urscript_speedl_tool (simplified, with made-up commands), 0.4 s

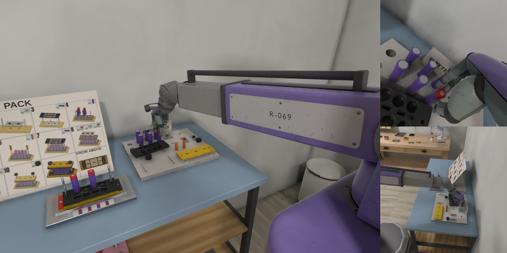R -132 428 870, 0 100 0, -47 0 88, 20, tips 15 30 122, 24 65 123, 7 65 123, -8 31 78, -18 32 70. Base. Camera 1317, 0 42 91, 100 0 0

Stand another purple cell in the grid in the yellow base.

speedl(in_tool([0.000, 0.000, 0.000, 0.00, 0.00, 0.00]), a=5)
rq_move(255)
set_thumb([0.000, 0.016, 0.000])
set_index([0.001, -0.013, -0.003])
set_middle([0.000, -0.015, 0.000])
set_ring([0.000, 0.000, 0.000])
set_little([0.000, 0.000, 0.000])
set_base([0.000, 0.000, 0.000])
